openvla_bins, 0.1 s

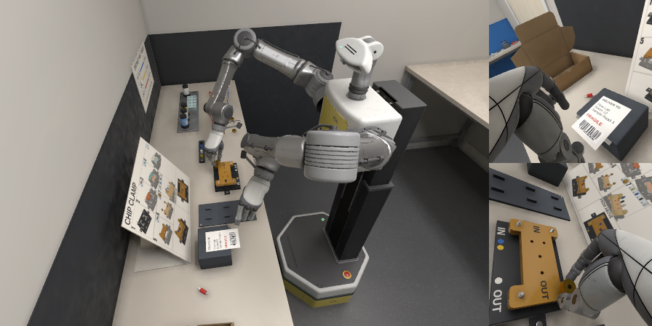R -128 -6 1253, 2 74 68, -47 60 -64, 9, tips 16 34 134, 17 70 135, 7 48 68, -11 47 60. L -14 174 891, -28 75 59, 27 -53 80, 34, tips 14 -16 125, 16 -86 127, 7 -47 80, -11 -43 71. Base. Camera 891, -2 -74 -67

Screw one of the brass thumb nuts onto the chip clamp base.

128 128 127 128 121 121 24 128 127 128 128 129 128 128 128 128 128 128 128 128 128 128 128 128 128 84 128 128 128 128 128 128 128 128 128 128 128 128 128 128 128
